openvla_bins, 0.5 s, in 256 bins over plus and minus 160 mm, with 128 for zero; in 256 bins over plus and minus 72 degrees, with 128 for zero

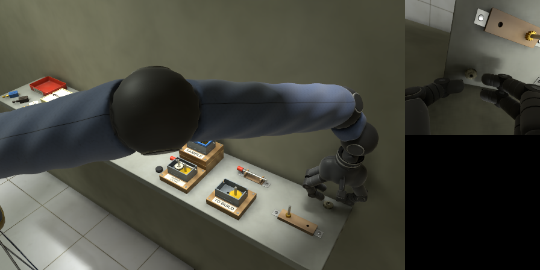R 356 172 948, 5 62 78, -92 -27 28, 28, tips 0 -26 159, 15 25 160, -15 25 160. Base. Camera 758, -4 -80 -60

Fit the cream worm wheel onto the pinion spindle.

129 132 133 128 128 127 47 128 128 128 128 128 128 128 128 128 128 128 128
